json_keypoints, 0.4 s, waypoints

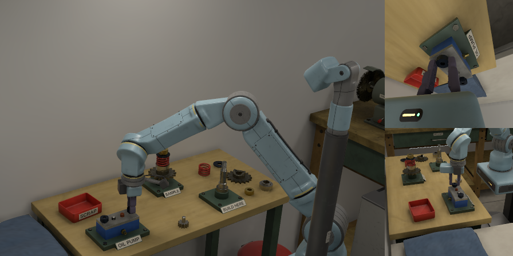R 479 377 84, 0 0 -100, -94 34 0, 23. Base. Camera -824 1228 1029, 71 -58 -40, -61 -79 6
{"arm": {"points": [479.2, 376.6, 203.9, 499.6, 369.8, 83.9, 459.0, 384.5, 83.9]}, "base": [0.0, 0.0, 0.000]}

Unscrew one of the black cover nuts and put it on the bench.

{"arm": {"points": [480.0, 367.3, 204.9, 489.3, 373.4, 85.0, 472.3, 363.0, 84.8]}}
